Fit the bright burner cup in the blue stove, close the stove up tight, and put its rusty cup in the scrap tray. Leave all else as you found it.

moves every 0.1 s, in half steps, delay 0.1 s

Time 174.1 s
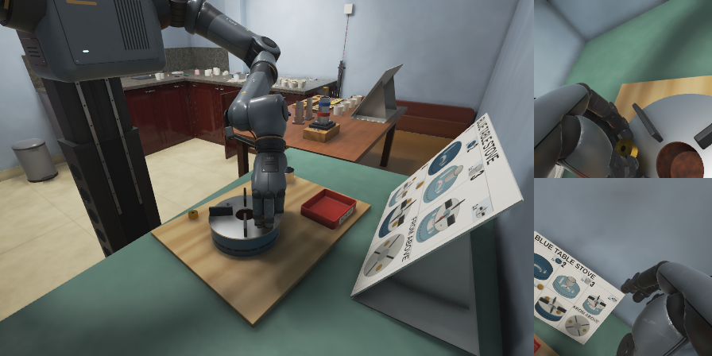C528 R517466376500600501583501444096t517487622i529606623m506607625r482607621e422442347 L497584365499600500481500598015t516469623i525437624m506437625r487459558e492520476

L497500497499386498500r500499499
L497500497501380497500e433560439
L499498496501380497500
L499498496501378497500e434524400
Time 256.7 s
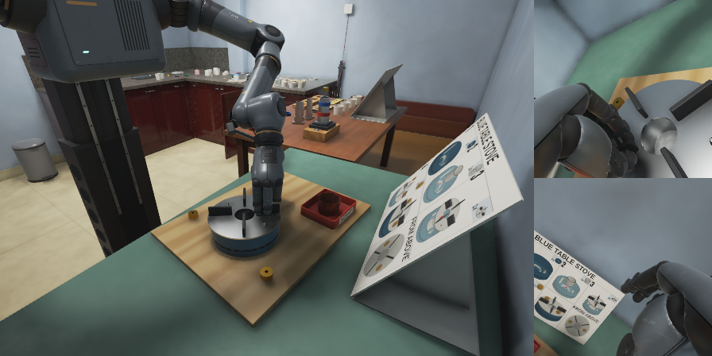C528 R517466376500600501583501444096t517487622i529606623m506607625r482607621e422443347 L496584374498600496496504600010t516466623i525439625m506439624r486457557e500506484

Lr500501505
Lr500501505
Lr500501504
Lr500501504
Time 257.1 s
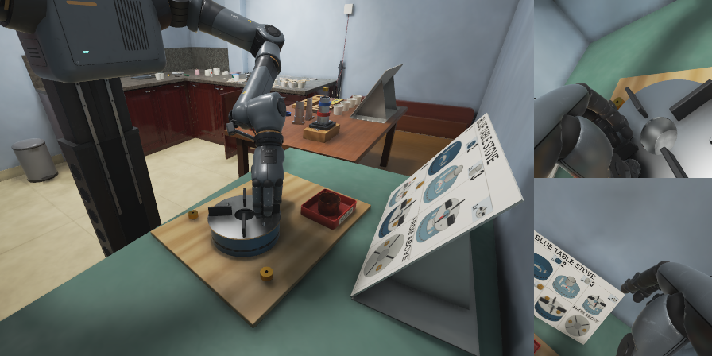C528 R517466376500600501583501444096t517487622i529606623m506607625r482607621e422443347 L496584374498600496496504600024t516474623i525433624m506433624r487459563e500506484

hold
hold
L500488500
L499474498
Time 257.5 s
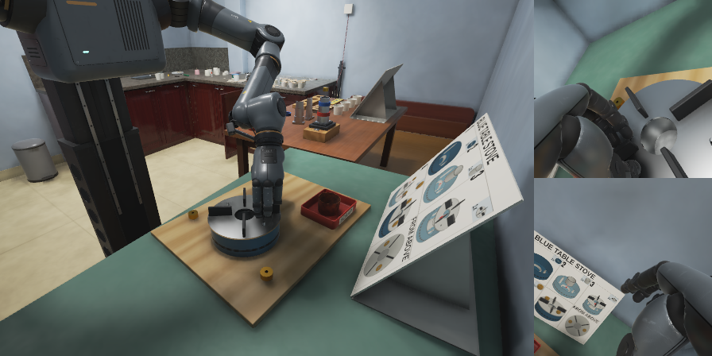C528 R517466376500600501583501444096t517487622i529606624m506607625r482607621e422443347 L496583374498600496496504600024t516474623i525433624m506433624r487460567e500505484

L502458493500492500500
L501452485500482500500t500501500i500498500m500498500
L500460466502464499500e493518481
L499476445502446499500e483542453
